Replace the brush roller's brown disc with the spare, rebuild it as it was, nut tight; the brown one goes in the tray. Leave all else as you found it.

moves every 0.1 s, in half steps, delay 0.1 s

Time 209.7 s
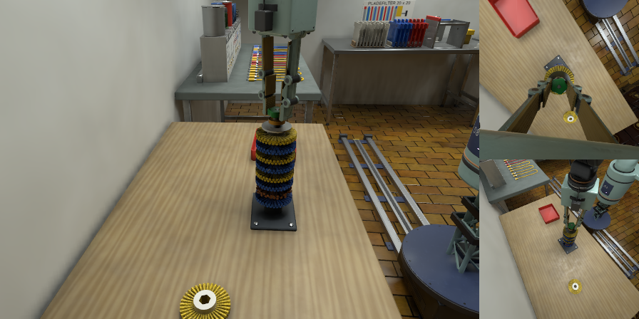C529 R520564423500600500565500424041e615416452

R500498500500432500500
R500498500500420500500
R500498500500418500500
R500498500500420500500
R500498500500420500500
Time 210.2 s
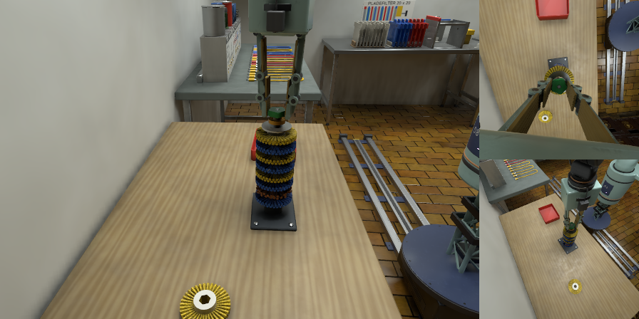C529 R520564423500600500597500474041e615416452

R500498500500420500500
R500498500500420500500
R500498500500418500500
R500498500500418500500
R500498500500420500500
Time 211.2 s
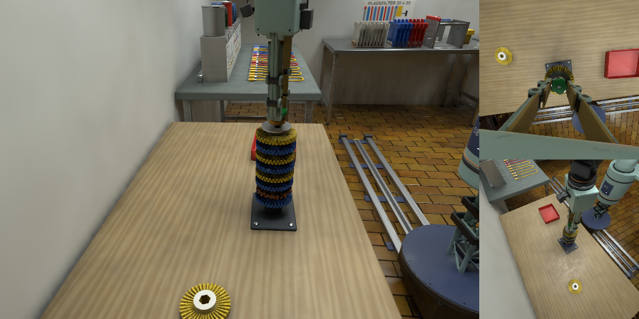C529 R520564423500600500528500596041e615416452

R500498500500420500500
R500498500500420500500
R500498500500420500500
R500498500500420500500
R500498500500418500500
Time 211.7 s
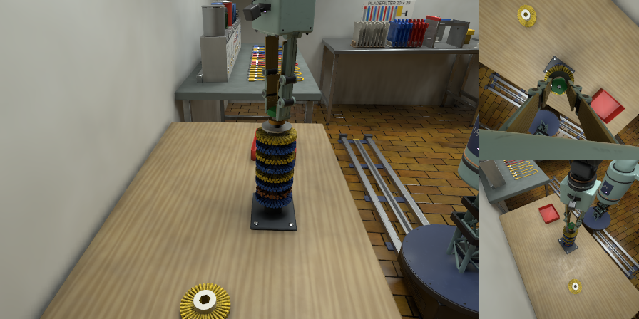C529 R520564423500600500453500588041e615416452

R500500500500418500500
R500500500500420500500
R500500500500420500500
R500500500500418500500
R500500500500418500500
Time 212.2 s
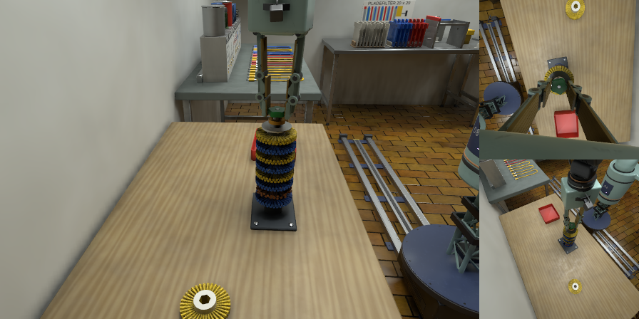C529 R520564423500600500405500530041e615416452

R500500500500420500500
R500500500500420500500
R500500500500420500500
R500500500500418500500
R500500500500418500500
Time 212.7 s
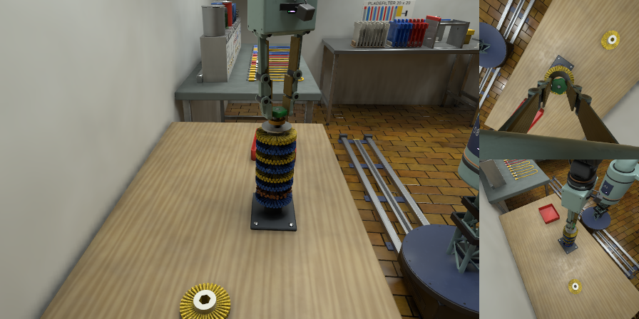C529 R520564423500600500411500455041e615416452

R500500500500420500500
R500500500500420500500
R500500500500420500500
R500500500500422500500
R500500500500432500500
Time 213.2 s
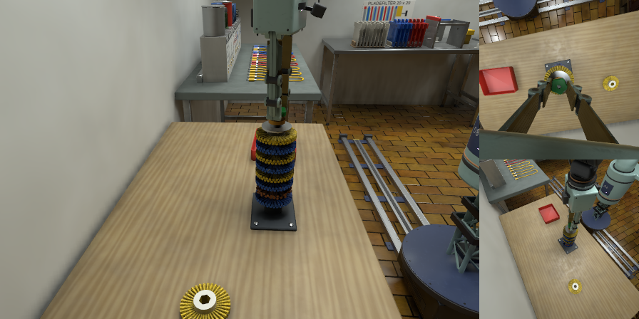C529 R520564423500600500468500405041e615416452

R500500500500446500500
R500500500500470500500
hold
hold
R500500500500500500517
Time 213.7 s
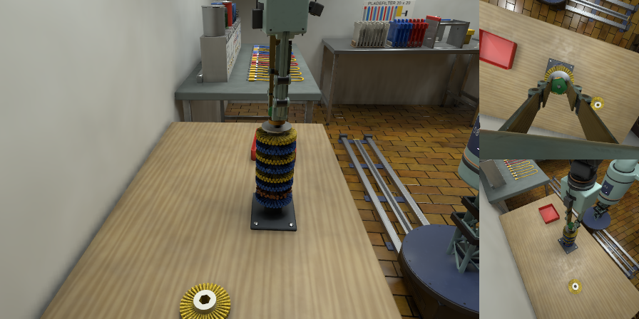C529 R520564423500600500508500400041e615416452

hold
hold
hold
hold
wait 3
R500500500500508500500
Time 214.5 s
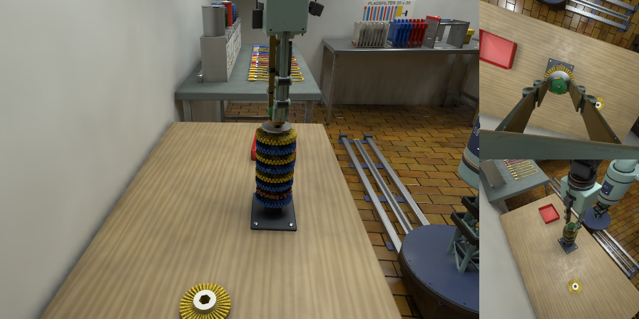C529 R520564423500600500508500400058e615416452

R500500500500538500500
R500500500500568500500
R500500500500580500500
R500500500500580500500
R500500500500580500500
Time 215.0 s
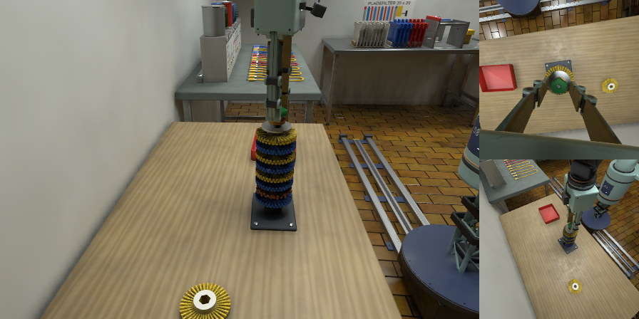C529 R520564423500600500452500412058e615416452

R500500500500582500500
R500500500500582500500
R500500500500580500500
R500500500500580500500
R500500500500580500500
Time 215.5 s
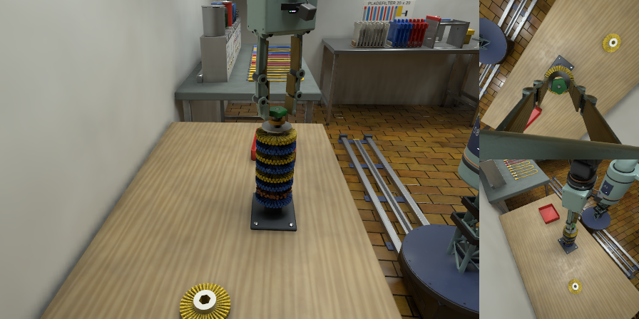C529 R520564423500600500407500464058e615416452

R500500500500580500500
R500500500500580500500
R500500500500582500500
R500500500500582500500
R500500500500580500500
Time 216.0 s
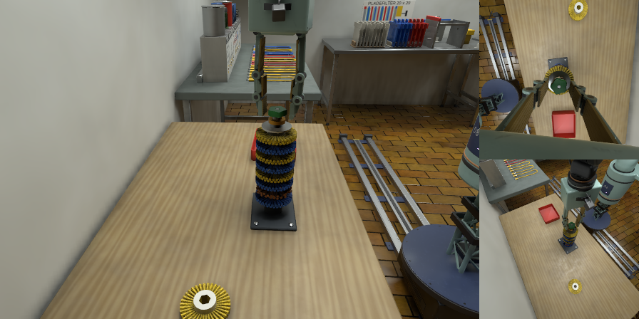C529 R520564423500600500408500540058e615416452

R500500500500580500500
R500500500500580500500
R500500500500580500500
R500498500500580500500
R500500500500580500500
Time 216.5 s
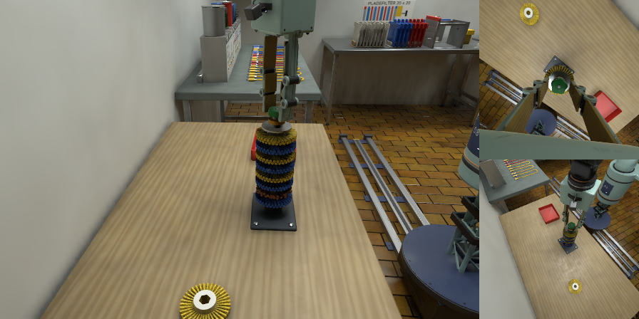C529 R520564423500600500469500595058e615415452

R500500500500580500500
R500500500500582500500
R500500500500582500500
R500500500500580500500
R500500500498580499500
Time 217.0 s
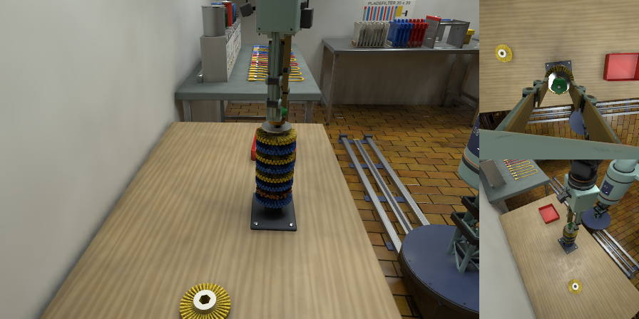C529 R520564423500600500538500592058e615416452

R500500500498580499500
R500500500500580500500
R500500500500580500500
R500500500500582500500
R500500500500582500500
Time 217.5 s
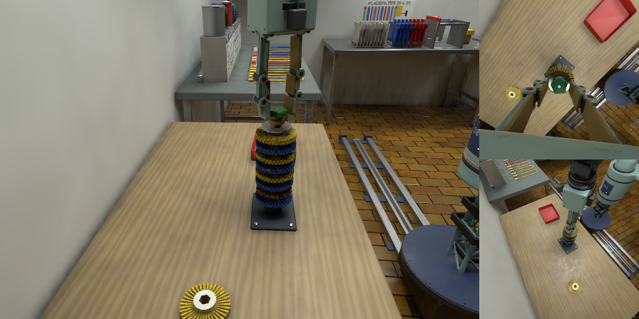C529 R519564423500600500595500532058e615416452

R500500500500580500500
R502500501500580500500
R500500500500580500500
R500500500500580500500
R500500500500578500500
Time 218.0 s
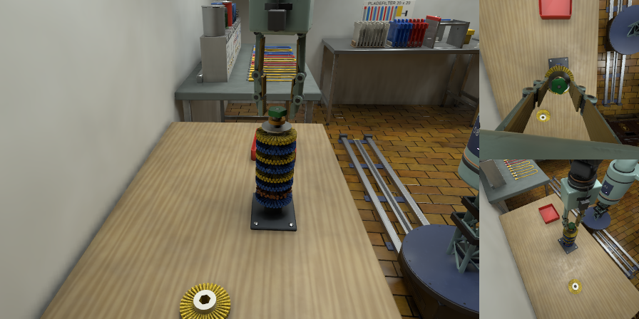C529 R520564423500600500593500464058e615416452

R500500500500570500500
R500500500500556500500
R500500500500532500500
hold
hold
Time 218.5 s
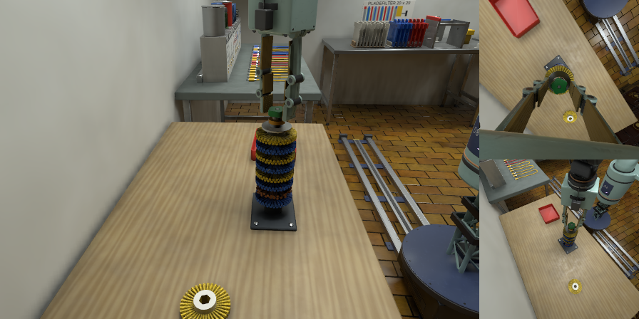C529 R520564423500600500565500424058e615416452

R500500500500500500470
R500500500500500500500
hold
hold
hold
hold
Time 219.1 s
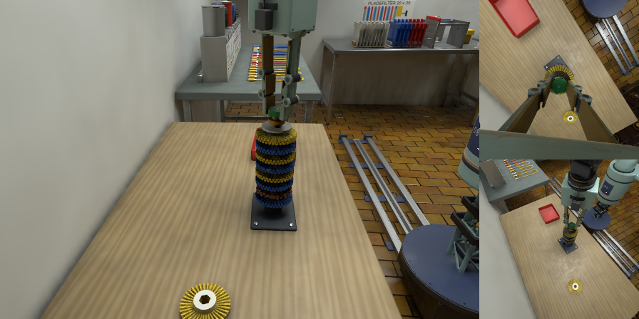C529 R520564423500600500565500424042e615416452

R500500500500494500500
R500500500500466500500
R500500500500434500500
R500500500500420500500
R500500500500420500500
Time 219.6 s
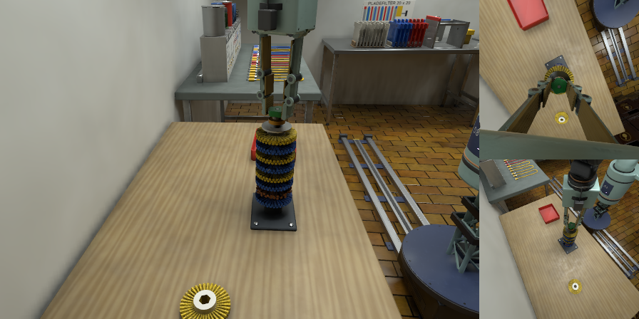C529 R520564423500600500582500443041e615416452

R500500500500420500500
R500500500500418500500
R500500500500418500500
R500500500500420500500
R500500500500420500500
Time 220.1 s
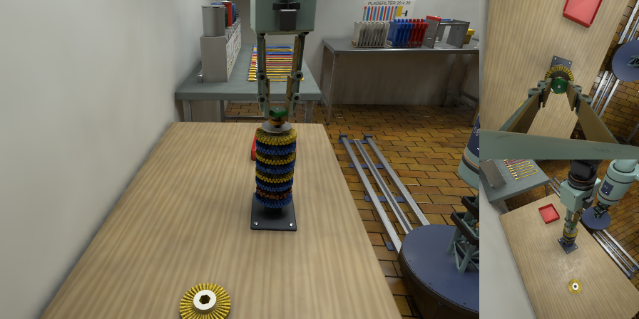C529 R520564423500600500597500525041e615416452

R500500500500420500500
R500500500500418500500
R500500500500418500500
R500500500500420500500
R500500500500420500500
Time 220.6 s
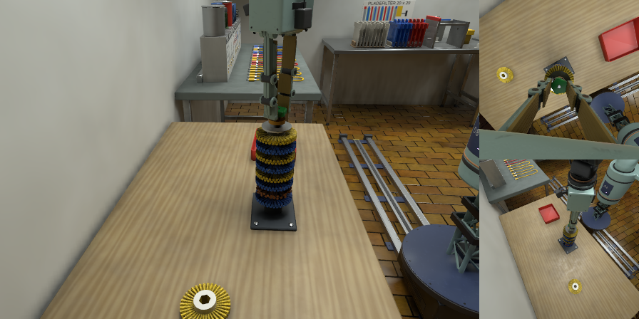C529 R520564423500600500558500581041e615416452

R500500500500420500500
R500500500500418500500
R500500500500418500500
R500500500500420500500
R500500500500420500500
